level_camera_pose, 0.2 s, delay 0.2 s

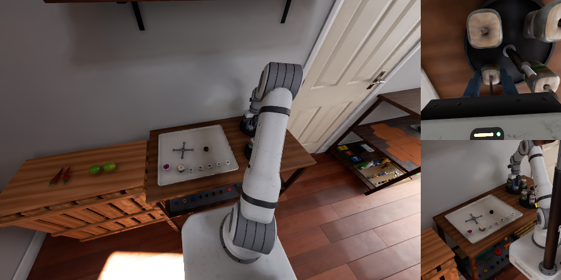R 257 613 666, 0 100 0, 99 0 15, 36. Base. Camera 1527, 0 74 67, 100 0 0
R564653417500600500599500515036 B500500500

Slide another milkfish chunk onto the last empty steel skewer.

R564653417500600500599500515042
